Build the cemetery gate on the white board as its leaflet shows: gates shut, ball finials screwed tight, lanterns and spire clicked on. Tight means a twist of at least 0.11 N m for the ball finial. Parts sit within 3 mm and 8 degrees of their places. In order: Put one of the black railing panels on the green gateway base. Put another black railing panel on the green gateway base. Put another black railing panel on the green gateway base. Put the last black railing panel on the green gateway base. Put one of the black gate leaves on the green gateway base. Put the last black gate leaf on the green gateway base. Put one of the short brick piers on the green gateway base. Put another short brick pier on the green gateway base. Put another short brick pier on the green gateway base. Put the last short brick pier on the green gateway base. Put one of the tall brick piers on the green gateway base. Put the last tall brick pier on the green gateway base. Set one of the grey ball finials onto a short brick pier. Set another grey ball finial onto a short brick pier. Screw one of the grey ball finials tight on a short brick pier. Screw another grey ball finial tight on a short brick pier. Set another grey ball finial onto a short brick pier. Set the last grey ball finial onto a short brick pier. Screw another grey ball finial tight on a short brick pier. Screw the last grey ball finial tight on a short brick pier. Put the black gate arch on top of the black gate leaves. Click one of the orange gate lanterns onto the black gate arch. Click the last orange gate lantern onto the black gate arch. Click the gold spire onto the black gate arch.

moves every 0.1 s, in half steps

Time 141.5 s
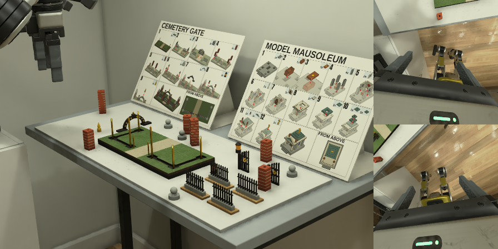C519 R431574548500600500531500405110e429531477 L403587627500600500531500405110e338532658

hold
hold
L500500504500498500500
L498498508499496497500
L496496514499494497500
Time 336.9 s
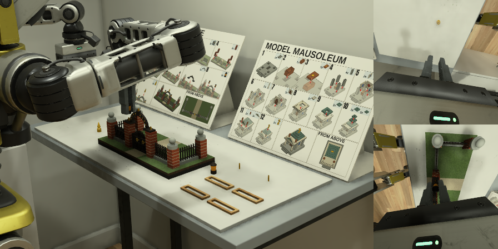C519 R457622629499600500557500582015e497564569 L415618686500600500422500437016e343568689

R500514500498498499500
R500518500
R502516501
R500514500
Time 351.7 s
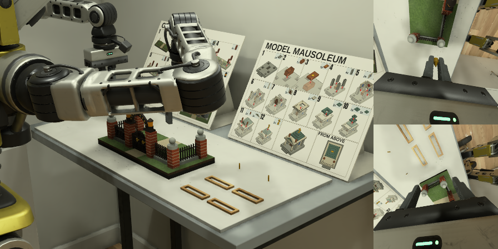C519 R499613581500600501409500459080e505572513 L443615651500600501418501442012e379557688

R568512425 L558472416498494499500e583470465
R554520440 L563478412498494499500e588476456
R534522461 L565484409500494500500e593480445
R516520480 L565492406500494500500e588482439
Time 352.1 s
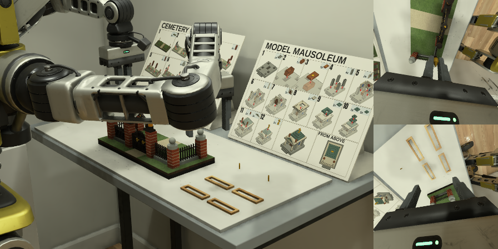C519 R509617570500600501409500459080e500575499 L457610632500600501421500439012e398551678

R506514495 L555500419498494499500
L543508437
R499500502 L527516460
L514520480
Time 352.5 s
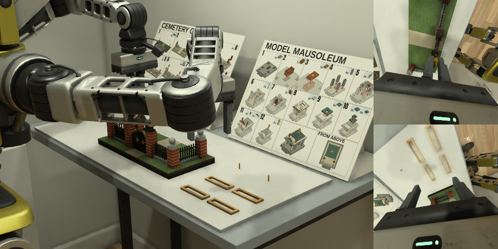C519 R510618569500600500409500459080e500576499 L465612620500600500422500437012e411551668

L505514496
hold
L500500500
hold
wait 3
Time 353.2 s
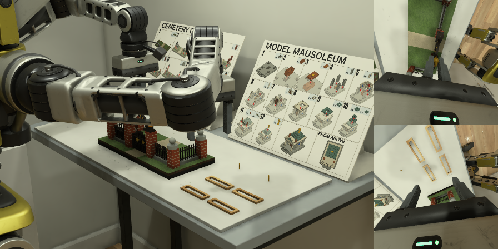C519 R510618569500600500409500459080e500576499 L465614620500600500422500437012e412552668

L500506500
L498512499502498501500
L498516499
L500516500
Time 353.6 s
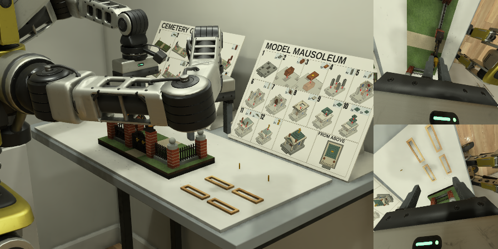C519 R510618569500600500409500459080e500576499 L465616620500600501423500436012e412552668

L500514500
L500512500
hold
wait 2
L500510500
